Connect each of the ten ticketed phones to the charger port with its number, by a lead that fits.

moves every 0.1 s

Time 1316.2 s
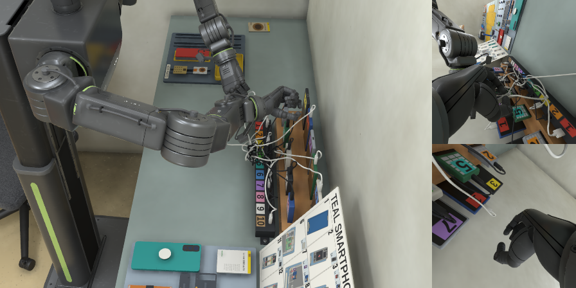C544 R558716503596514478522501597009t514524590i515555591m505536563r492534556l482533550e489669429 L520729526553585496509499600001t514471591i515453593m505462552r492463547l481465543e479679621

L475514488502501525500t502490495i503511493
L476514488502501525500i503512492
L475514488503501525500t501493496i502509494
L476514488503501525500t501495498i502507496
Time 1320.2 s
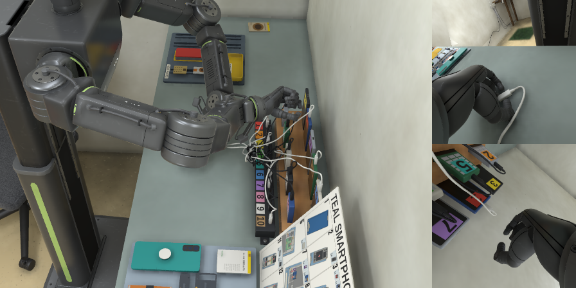C544 R558716502596514478522500597009t514524590i515555591m505536563r492534556l482533550e489669429 L483775515483598512558500581011t514477590i514444591m505463562r492466556l482467550e490702593

hold
Lt500496500i500505500
hold
hold
Lt500497500i500505500
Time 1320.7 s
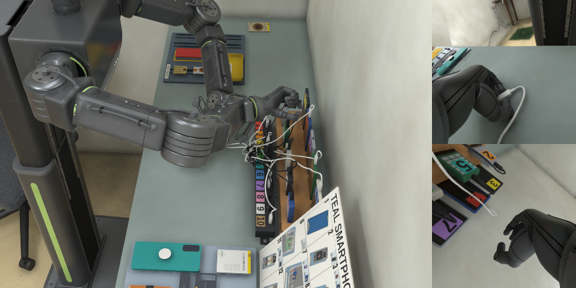C544 R558716503596514478522500597009t514524590i515555591m505536563r492534556l482533550e489669429 L483775515483598512558500581006t514474590i515449591m505463562r492466556l482467550e490702593

hold
Li500505500
Lt500502500i500501500
Lt500500499i500502499m500501499r500500499
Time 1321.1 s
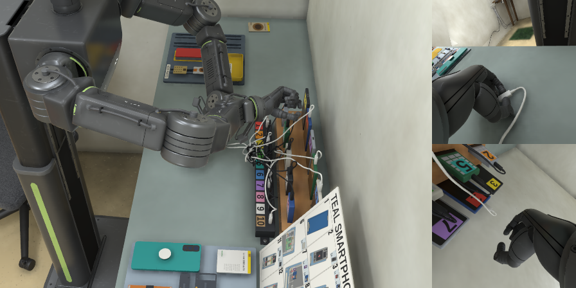C544 R558716502596514478522500597009t514524590i515555591m505536563r492534556l482533550e489669429 L483775515483598512558500582003t514474590i515452592m506463562r492466556l482467550e490702593

Lt501498499i501503498m500500497r500500497l500500498
hold
Lt501496499i501504499m500500497
Lt500496499m500500497r500500498l500500498
Lr500500498
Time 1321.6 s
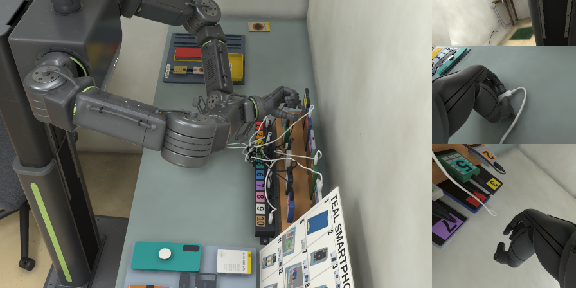C544 R558716503596514478522500597009t514524590i515555591m505536563r492534556l482533550e489669429 L483775515483598512558500582002t515473590i516453591m506463559r492467553l482467548e490702593

Lt500495499m500500497r500500498l500500498
Lr500500498l500499498
Lm500500498r500499498
Lt501495498i501505498m500499498l500499498
L499499499500501500500t501494497r500499498
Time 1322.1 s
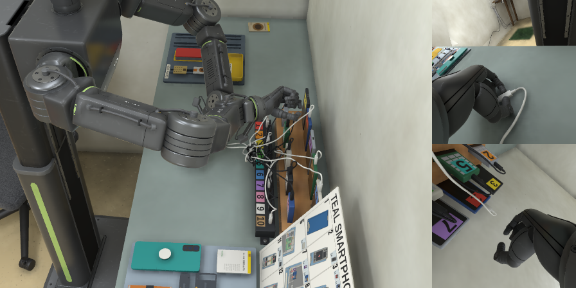C544 R558716503596514478522500597009t514524590i515555591m505536563r492534556l482533550e489669429 L483775515483598512558500582001t515472590i516453592m506463555r492466550l482466545e490702593

L499497499499502500500i501506497m500499498
L498497499499504500500i500506497r500499498l500499499
L498497499499505499500
L498498499500508499500t501495499i500504498
